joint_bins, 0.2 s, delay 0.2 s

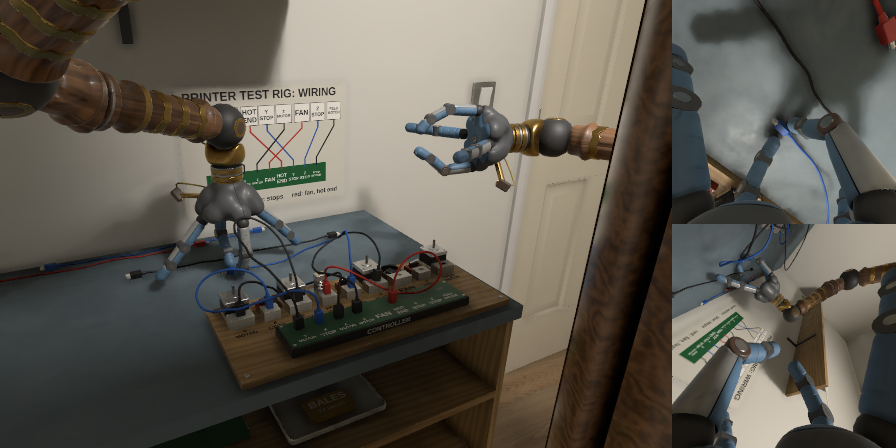R joints 97 48 -107 106 136 -54 -91, 583 -216 253, 33 94 0, 0 0 100, 24, tips 0 -22 179, 146 0 157, 0 22 178, -146 0 158. L joints 36 68 -105 84 69 -74 -119, 700 154 8, -1 0 -100, 99 12 -1, 24, tips 0 21 179, 146 0 158, 0 -22 179, -146 0 157. Torso joints 484. Base. Camera -176 386 451, 82 -44 -37, -47 -88 1

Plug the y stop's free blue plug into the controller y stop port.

128 128 128 128 128 128 128 31 128 128 128 128 128 128 128 128 128 128 128 128 128 128 128 128 128 128 128 27 128 126 127 128 128 128 128 131 128 128 128 128 128 128 128 128
